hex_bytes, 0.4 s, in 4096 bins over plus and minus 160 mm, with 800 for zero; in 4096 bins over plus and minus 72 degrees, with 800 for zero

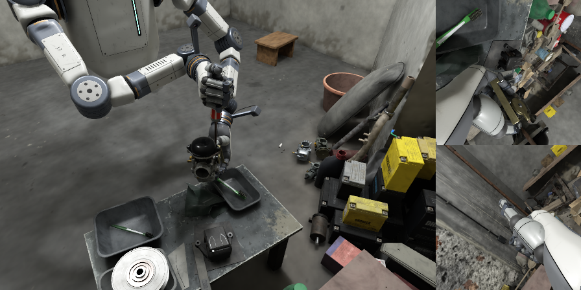R 51 288 527, 90 4 -44, -44 -1 -90, 0, tips 67 94 80, 22 42 70, 5 41 71, -11 37 69, -29 45 73. L -19 513 539, -31 -24 -92, -12 -95 29, 50, tips 12 -13 124, 23 -70 125, 6 -87 125, -17 -85 121, -26 -74 109. Camera 916, -1 64 77, 100 2 0

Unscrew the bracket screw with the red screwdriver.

7CE812810800800800FFF800800800800800800800800800800800800800800800800800800800800800A15800800800800800800800800800800800800800800800
